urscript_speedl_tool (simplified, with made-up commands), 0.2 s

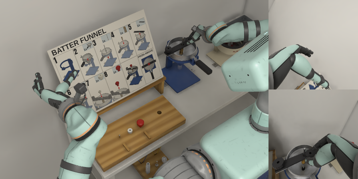R 215 978 1126, -56 81 17, 29 0 96, 12, tips 12 22 104, 13 56 105, 5 38 53. L -212 678 646, 0 5 100, 99 -14 0, 81, tips 13 10 103, 18 -89 104, 3 -89 105. Base. Camera 1230, -1 75 66, 100 1 0

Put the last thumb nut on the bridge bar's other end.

right: speedl(in_tool([-0.041, 0.200, -0.037, -0.19, -0.01, 0.26]), a=5)
right: rq_move(255)
right: set_thumb([0.000, 0.000, 0.000])
right: set_index([0.000, 0.000, 0.000])
right: set_middle([0.000, 0.000, 0.000])
left: speedl(in_tool([0.000, 0.000, 0.000, 0.00, 0.00, 0.00]), a=5)
left: rq_move(0)
left: set_thumb([0.000, 0.000, 0.000])
left: set_index([0.000, 0.000, 0.000])
left: set_middle([0.000, 0.000, 0.000])
set_base([0.000, 0.000, 0.00])
